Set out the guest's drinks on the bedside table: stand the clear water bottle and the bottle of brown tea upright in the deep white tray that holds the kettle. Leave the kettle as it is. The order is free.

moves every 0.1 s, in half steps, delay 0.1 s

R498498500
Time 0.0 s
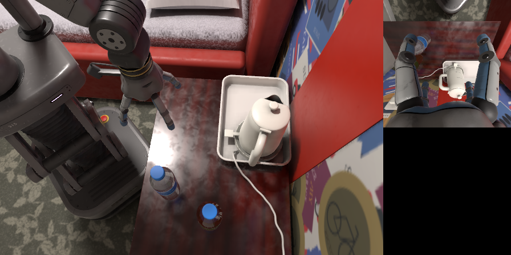C565 R472624321500600500578500562126t500427623i572500623m500572623r428500623e417528331

R497506493501496492500
R494518485501492482500
R493524481498488473500
R493528481497486467500
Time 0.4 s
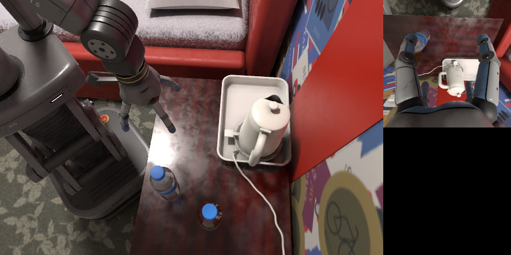C565 R472628318512599500574491567126t500427623i572500623m500572623r428500623e415527330

R491528480493484467500
R491526482487484468500
R492522485484488473500
R494516487484494483500
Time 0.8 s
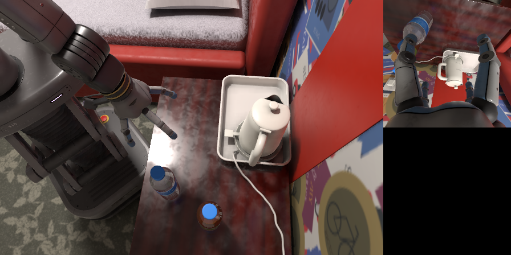C565 R471634314534594495563481575126t500427623i572500623m500572623r428500623e412526329

R495512491486494488500
R497510493486494486500
R496514487480496487500
R493518481469496489500
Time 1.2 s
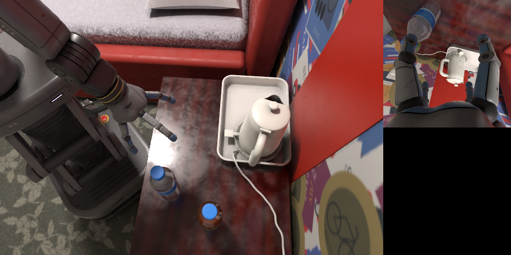C565 R471637311544588483558487580126t500427623i572500623m500572623r428500623e414527329

R491518478463498492500
R495516481461498492500
R497514483460500496500
R496510487462502498500
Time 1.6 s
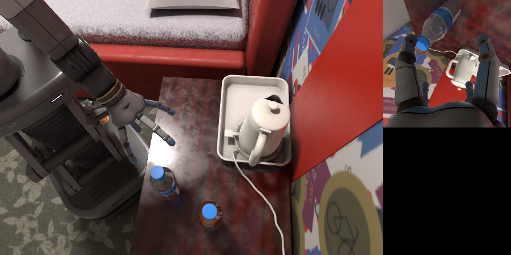C565 R471641307547578459557508582126t500427623i572500623m500572623r428500623e421531333

R495508491462504500500
R495506495462504500500
R496504497462504500500
R496504499462504500500
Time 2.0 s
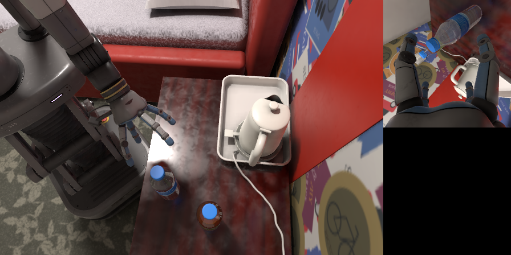C565 R470642306546566440559528576126t500427623i572500623m500572623r428500623e428538340

R496502501462504500500
R493500503463506502500
R491500505463506502500
R491500507462504500500
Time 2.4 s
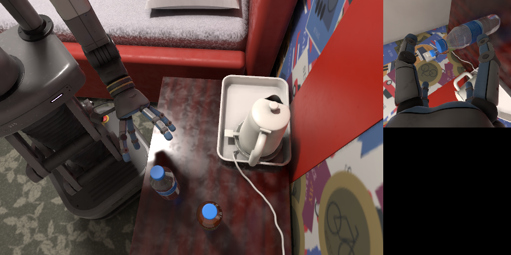C565 R469643306542547423561548563126t500427623i572500623m500572623r428500623e435548349

R491498505462504500500
R489498504462504500500
R490500502464504498500
R490500502468502499500
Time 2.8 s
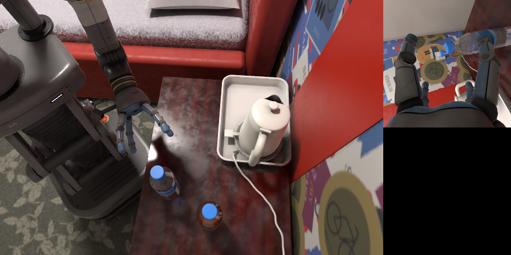C565 R467642306539521410563565543126t500427623i572500623m500572623r428500623e439561356

R490500500472502500500
R492500499478502501500
R496500497486502500500
hold
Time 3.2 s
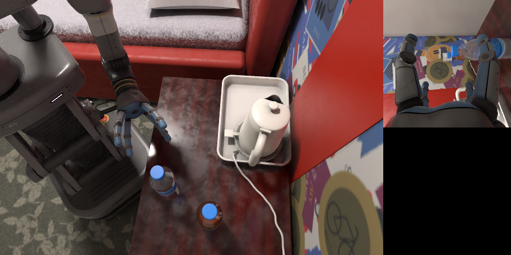C565 R466642306538509408563570533126t500427623i572500623m500572623r428500623e441569358

hold
R498496500
hold
R498500500
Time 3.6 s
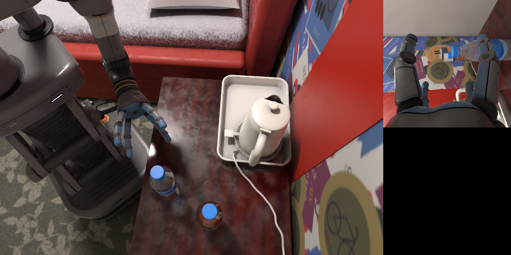C565 R466642306538509408563570532126t500427623i572500623m500572623r428500623e441569358

R498508500e500510500
R498520500e500522500
R498534500e500536500
R498544500e500546500
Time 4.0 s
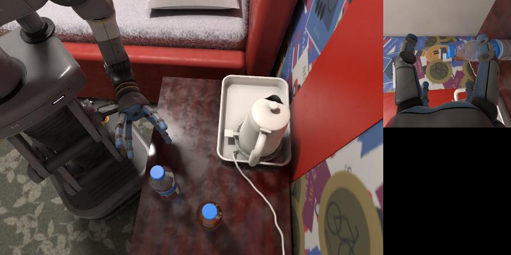C565 R466647306538509408563570532126t500427623i572500623m500572623r428500623e441574358

R498552500e502556500
R498546500e500548500
R498540500e500542500
R498540500e500542500
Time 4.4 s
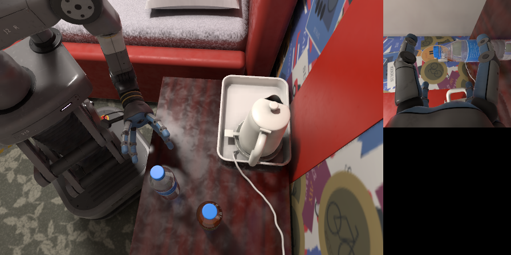C565 R466659306538509408563570532126t500427623i572500623m500572623r428500623e441585358

R498538500e500542500
R498536500e500540500
R498536500e500538500
R498538500e500540500
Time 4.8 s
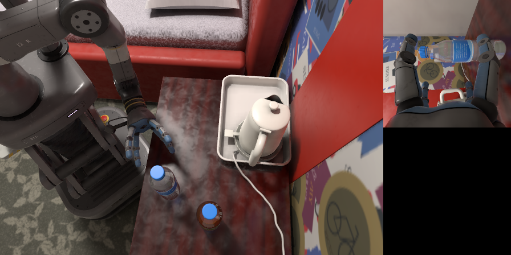C565 R466667306538509408563570532126t500427623i572500623m500572623r428500623e441594358

R498538500e500540500
R498536500e500538500
R498530500e498532500
R498520500e496522499
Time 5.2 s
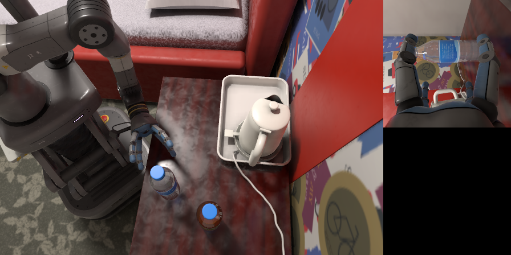C565 R466675306538509408563570532126t500427623i572500623m500572623r428500623e441602358

hold
hold
hold
hold
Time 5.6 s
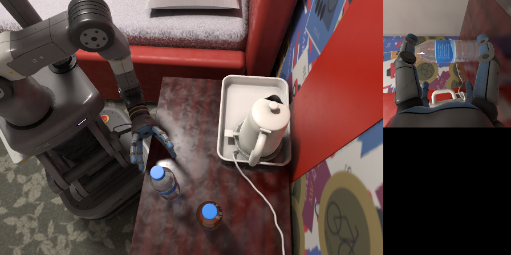C565 R466676306538509408563570533126t500427623i572500623m500572623r428500623e441603358

hold
R511504471t500501500i499500500m500499500r501500500
R523508443t500507502i490500503m500490503r510500503
R526506433t500504500i496500500m500496500r504500500
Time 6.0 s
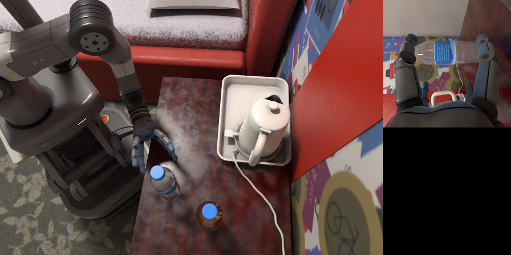C565 R468677300538509408563570532126t500429624i570500624m500570624r430500624e442604352

R523502441t500506502i491500503m500491503r509500503
R517500454t500515503i477500503m500477503r523500503
R511500467t500502499i499500498m500499498r501500498
R505498483
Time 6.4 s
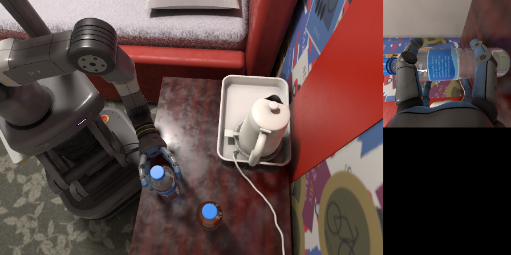C565 R473677290538508408563571532100t500441626i554500627m500554627r446500627e444605342

R501498494t500501499i499500499m500499499r501500499
Rt500518501i475500500m500475500r525500500
Rt500503499i497500499m500497499r503500499
Rt500507498i495500498m500495498r505500498
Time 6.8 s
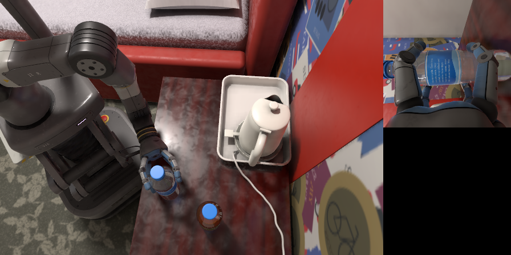C565 R473677289538508408563571532094t500445625i552500625m500552625r450500625e444605342

Rt500499499i498500499m500499499r499500499
Rt500515500i477500498m500477498r522500498
Rt500526497i460500491m500460491r539500491
Rt500530495i456500488m500455488r543500488
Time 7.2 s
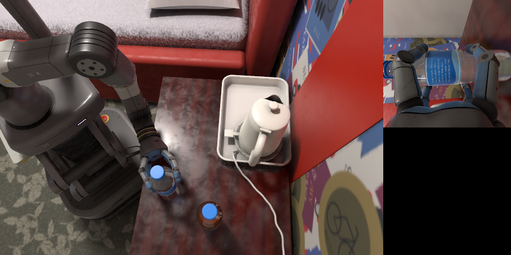C565 R473677289538508408563570532087t500449624i549500624m500549624r453500624e444605342

Rr540500488
hold
hold
Rr540500488
hold
hold
R496496501
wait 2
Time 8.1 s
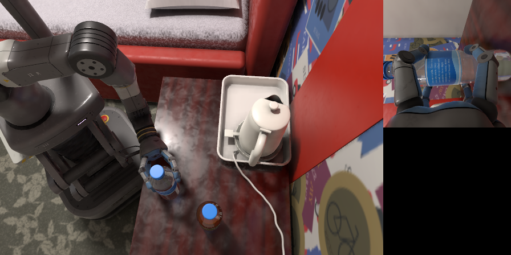C565 R473677289538509408563570532086t500450624i549500624m500549624r453500624e444605342

hold
R498474500
R498452502
R503434507
R508430513
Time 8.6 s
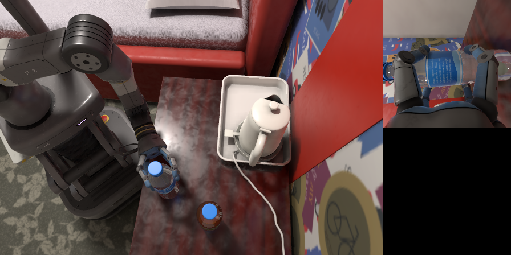C565 R473669289538509408563571533084t500450624i549500624m500548624r453500624e442597342

R511444518
R513464518
R510482512
hold
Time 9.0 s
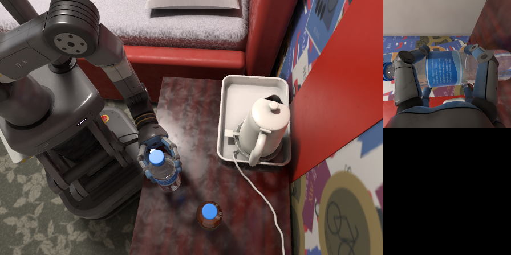C565 R476661293538509408563571533084t500450624i549500624m500548624r453500624e439590344

hold
hold
R518492527500490500500
R540490555500480500500
R556486571500472500500i458501488m501459488r540501488
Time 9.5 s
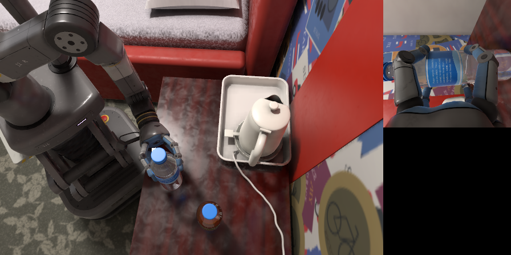C565 R480661298544509411560571537084t500450624i549500624m500548624r453500624e439590348

R561486578500468500500
R564486583500468498500
R564486583500468498500
R562488586500466500500i458501488m501459488r540501488
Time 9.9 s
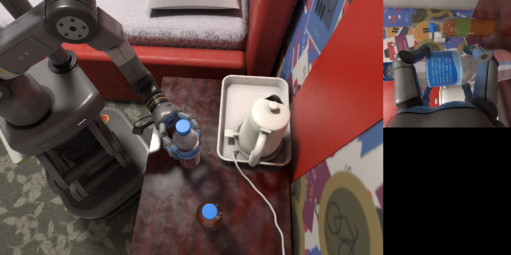C565 R493659314561508422552570548084t500450624i549500624m500548624r453500624e437589355

R559490588500468500500i458501488m501459488r540501488
R559492588502468500500i458501488m501459488r540501488
R562494586500466500500i458501488m501459488r540501488
R564496585500466500500i458501488m502459488r540501488
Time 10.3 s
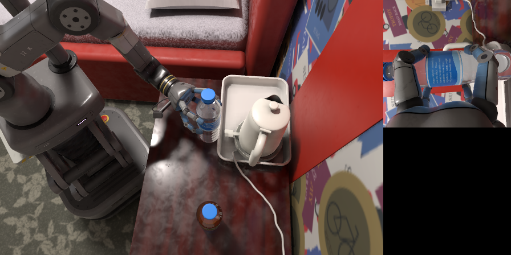C565 R509658335580509441537571560084t500450624i549500624m500548624r453500624e436591360

R568498581500466500500i458501488m502459488r540501488
R576498574502464500500i458501488m502459488r540501488
R580500569502464500500i458501488m502459488r540501488
R584502561500464500500i458501488m502459488r540501488
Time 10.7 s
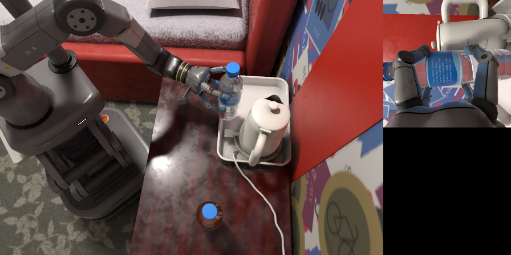C565 R526658352592509463520570568084t500450624i549500624m500548624r453500624e438596361

R583506555500466500500i458501488m502459488r540501488
R580510547502468498500i458501488m502459488r540501488
R571516539502470498500i458501488m502459488r540501488
R556524529500476500500i458501488m502459488r540501488
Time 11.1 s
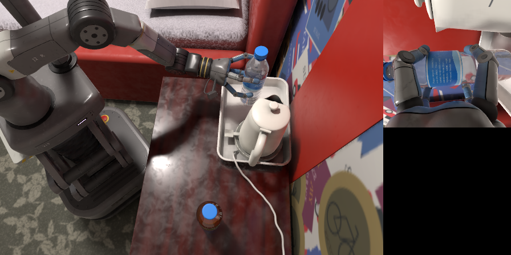C565 R544661363599509485504570571084t500450624i549500624m500548624r453500624e441607359

R541530521500482500500i458501488m502459488r540501488
R524536512500490500500i458501488m502459488r540501488
R511540506500494500500i458501488m502459488r540501488
R504540503i458501488m502459488r540501488
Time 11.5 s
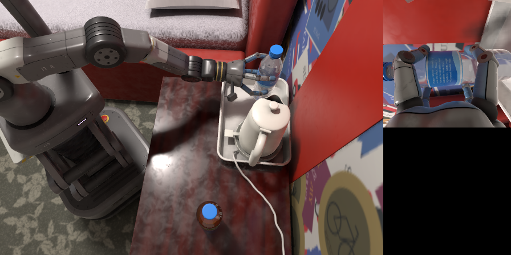C565 R550669367599509494498570571084t500450624i549500624m500548624r453500624e443621357

R500534500i458501488m502459488r540501488
R498524500i458501488m502459488r540501488
R498514498i458501488m502459488r540501488
Ri458501489m502459488r540501488
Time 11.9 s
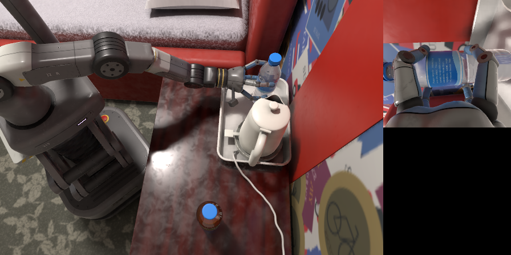C565 R551675367599509495498570571084t500450624i548500624m500548624r453500624e442628357

R496506499i459501489m502459489r540501488
Ri459501489m502459489r540501488
Ri459501489m502459488r540501488
R496508497t500520498i468501493m502468493r531501493
Rt500507500i489500499m501489499r511500499
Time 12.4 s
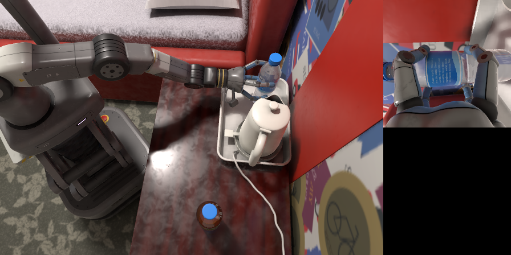C565 R551675367599509495498571571084t500450624i549500624m500548624r453500624e442629357

Rt500499500i501500500m500501500r499500500
Rt500497500i503500500m500503500r497500500
Rt500495500i505500500m500505500r496500500
Rt500486500i515500500m500515500r484500500
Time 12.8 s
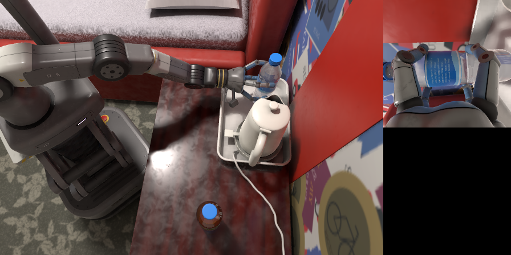C565 R551676367599509495498570571094t500445624i553500624m500553624r448500624e442629357

Rt500487499i516500499m500516499r483500499
Rt500492499i510500499m500511499r488500499
Rt500499499i502500499m500503499r497500499
Rm500499500
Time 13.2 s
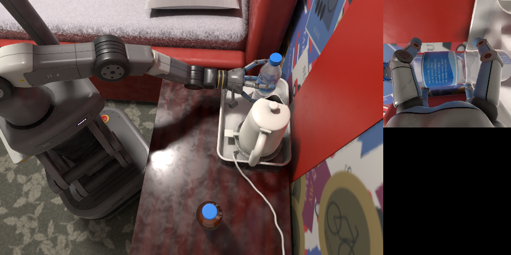C565 R551677367599509495497570571114t500436623i564500623m500564624r436500623e442629357

Rt500501500m500498500
Rr501500500
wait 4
R498496500
hold
hold
R486494500t500491500i509500500m500509500r491500500
R470492499
R454488499
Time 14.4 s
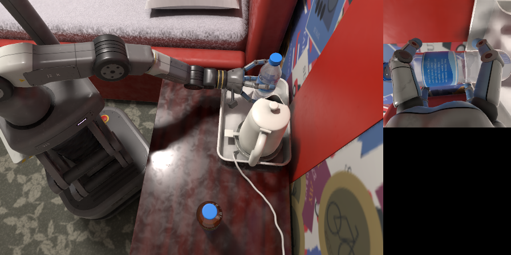C565 R548676367599509495497570571126t500429623i571500623m500570624r430500624e442625357

R438486494500502500500
R424482482500508500500
R416478465500514498500
R417476445500522498500
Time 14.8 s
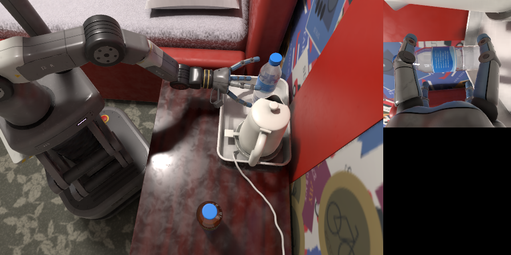C565 R535674364599509491500570571126t500427623i573500623m500572623r427500623e442610359

R422478429498528500500
R425482420498530500500
R431486412500532500500
R435492409500530500500
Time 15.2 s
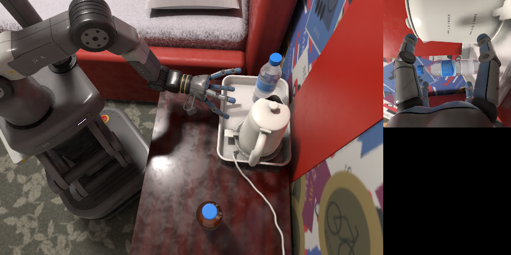C565 R518670349596509472513570570126t500427623i573500623m500572624r427500623e440601358

R440496406498530498500
R444502402498528498500
R447506401500528500500
R451510399500526500500
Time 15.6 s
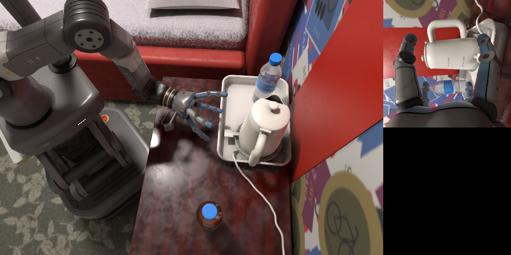C565 R506671329588509454527570566126t500427623i573500623m500572624r427500623e441599351

R455510398500526500500
R461512397500528500500
R468510396500528498500
R473510403500526500500
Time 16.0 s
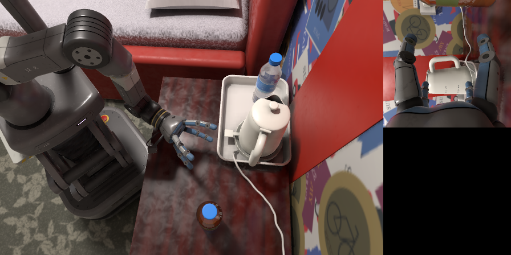C565 R496674303576509436541570558126t500427623i573500623m500572624r428500623e443601340

R476510407500526500500
R482506420500522500500
R488504435500518500500
R491504452498514500500
